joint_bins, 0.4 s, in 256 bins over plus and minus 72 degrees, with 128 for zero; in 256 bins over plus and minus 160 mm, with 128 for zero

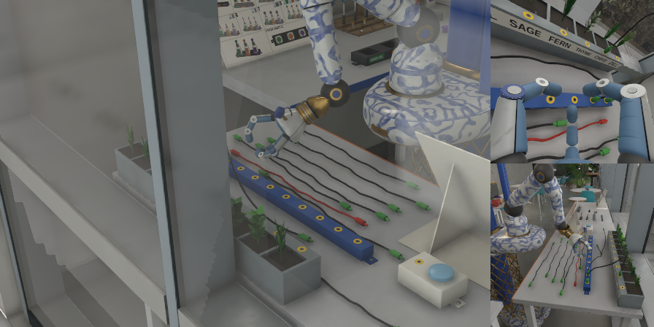R joints 27 48 29 137 30 -68 62, 546 -89 104, 76 -38 -52, -39 -92 11, 35, tips 0 -26 133, 22 13 133, -22 13 132. Torso joints 576. Base. Camera 1569 1372 1013, -50 -73 -47, -81 58 -5

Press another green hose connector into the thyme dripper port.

124 117 139 101 210 182 92 64 128 128 128 128 128 128 128 128 128 128 128 128 128
